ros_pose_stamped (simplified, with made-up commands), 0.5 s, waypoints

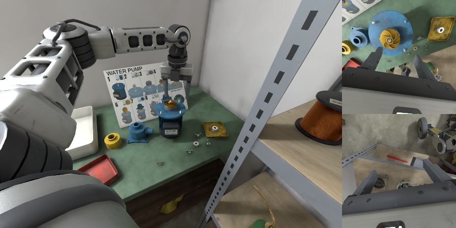R 13 -457 46, 0 0 -100, 0 100 0, 110. L 496 340 234, 0 0 -100, 44 -90 0, 76. Base. Head 39 39. Camera 106 54 519, 60 49 -63, 63 -78 0
right_pose: {position: {x: 0.0129, y: -0.4566, z: 0.0464}, orientation: {x: -0.001, y: 1.000, z: 0.000, w: 0.000}}
right_gripper: {position: 0.1100}
left_pose: {position: {x: 0.4955, y: 0.3401, z: 0.2340}, orientation: {x: 0.975, y: 0.224, z: 0.000, w: 0.001}}
left_gripper: {position: 0.0761}
base: {forward: 0.0000, left: 0.0000, turn_left: 0.000}
head: {pan: 0.681, tilt: 0.679}

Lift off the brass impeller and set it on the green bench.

right_pose: {position: {x: 0.0138, y: -0.4562, z: 0.0463}, orientation: {x: 0.000, y: 1.000, z: 0.000, w: 0.000}}
left_pose: {position: {x: 0.4953, y: 0.3721, z: 0.2190}, orientation: {x: 0.975, y: 0.222, z: 0.000, w: -0.001}}
base: {forward: 0.0003, left: -0.0001, turn_left: 0.000}
head: {pan: 0.675, tilt: 0.678}
